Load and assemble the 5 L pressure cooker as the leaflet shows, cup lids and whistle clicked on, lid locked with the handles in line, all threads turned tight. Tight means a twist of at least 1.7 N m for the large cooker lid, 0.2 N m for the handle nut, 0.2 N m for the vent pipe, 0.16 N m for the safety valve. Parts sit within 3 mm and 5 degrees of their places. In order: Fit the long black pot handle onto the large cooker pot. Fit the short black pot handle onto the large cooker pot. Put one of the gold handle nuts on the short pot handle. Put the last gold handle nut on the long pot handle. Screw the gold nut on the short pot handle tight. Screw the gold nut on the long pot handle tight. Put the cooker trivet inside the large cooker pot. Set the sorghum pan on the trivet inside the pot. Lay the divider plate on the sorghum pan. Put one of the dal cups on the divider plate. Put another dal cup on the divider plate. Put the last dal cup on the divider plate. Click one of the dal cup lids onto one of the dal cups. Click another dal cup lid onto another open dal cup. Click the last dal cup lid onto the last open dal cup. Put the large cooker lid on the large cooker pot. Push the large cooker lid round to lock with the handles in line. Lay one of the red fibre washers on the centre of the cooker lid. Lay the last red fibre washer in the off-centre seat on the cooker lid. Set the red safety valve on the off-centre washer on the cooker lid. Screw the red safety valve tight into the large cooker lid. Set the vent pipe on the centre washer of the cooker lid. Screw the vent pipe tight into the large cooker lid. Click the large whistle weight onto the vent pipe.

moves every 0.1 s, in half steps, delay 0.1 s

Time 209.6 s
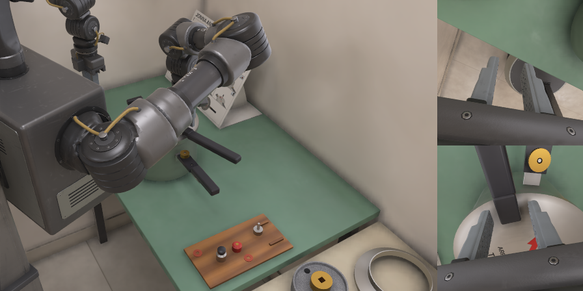C538 R484703526500600500435500424043e518612481 L408701571500600500573500432028e353610584

R533458442500536500500e536454445
R539482429500540500500e543464440
R531506442500532500500e535486456
R517518469500522502500
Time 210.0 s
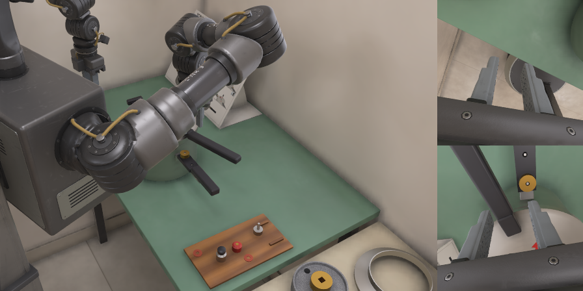C538 R490697513500600501418501443043e526604469 L408701571500600500573500432028e353610584

R505518491
R502508500498504500500
hold
hold
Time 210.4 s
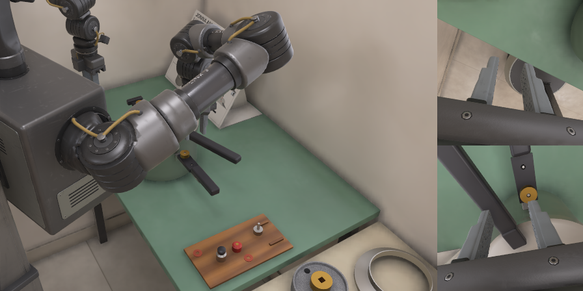C538 R491700512500600500415500447043e528606469 L408701571500600500573500432028e353610584

R500500498
hold
hold
R500502500
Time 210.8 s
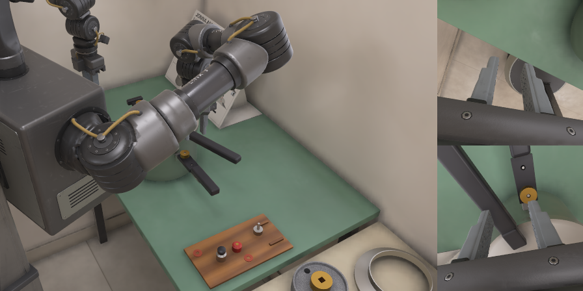C538 R491700512500600500415500447043e527606469 L408701571500600500573500432028e353610584

hold
hold
hold
R500512500500500500540
R500526500500502500540
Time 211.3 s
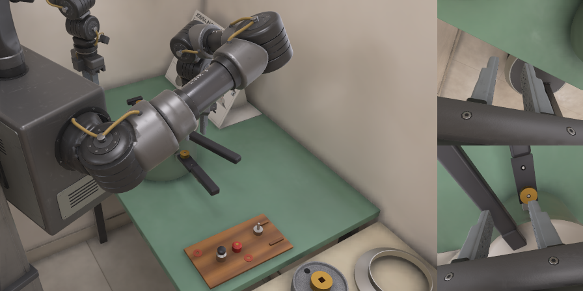C538 R491700512500600500415500447044e528606469 L408701571500600500573500432028e353610584

R500548498500502500540
R500560500500500500540
R498568500
R501590496496500503500
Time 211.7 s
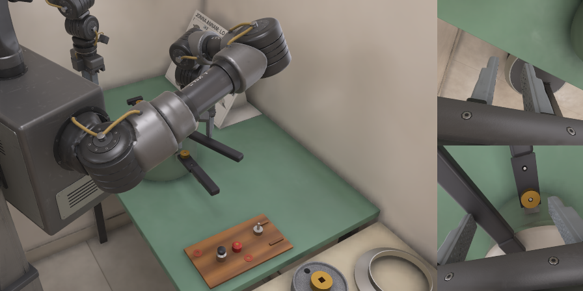C538 R491705513502600502415503447095e528610471 L407701570500600500573500432028e353609584

R503600493
R510506509497500505500
hold
R500498510
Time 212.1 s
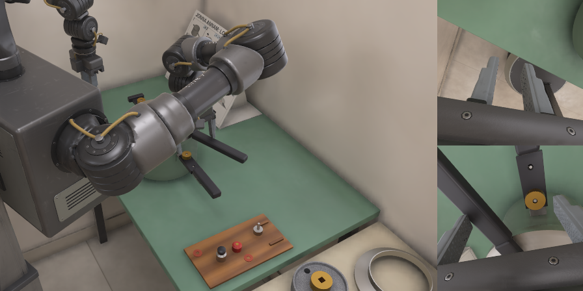C538 R493706513511599510415515449099e527611472 L407701570500600500573501432028e353610584

hold
hold
R495494495497498505511
R494496501495498507500
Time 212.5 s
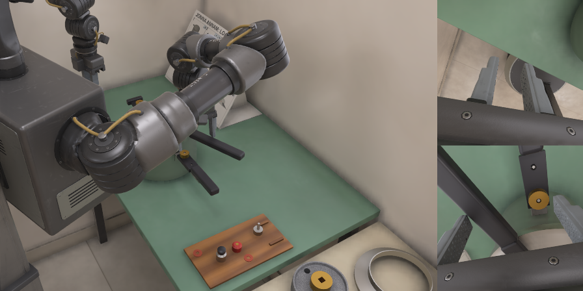C538 R492707514506600505415507448099e527612472 L407701571500600500573500432028e353610584

R489496508493500509500
R485494509492500511500
R487494504493500509500
R490496502495500507500
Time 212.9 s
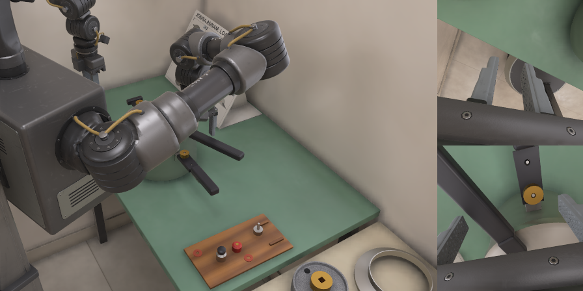C538 R490706515499600500415499447110e527612472 L407701571500600500573500432028e353610584

R496498501
hold
hold
hold
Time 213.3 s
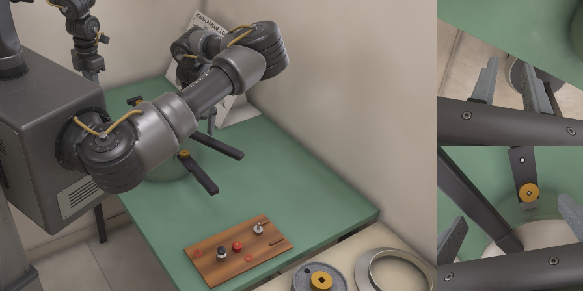C538 R489706515497600499415497447110e527612472 L408701571500600500573500432028e353610584

hold
R502510500500500498500
R502522502501500496500
R502536502e494516513
R500542502501498496500
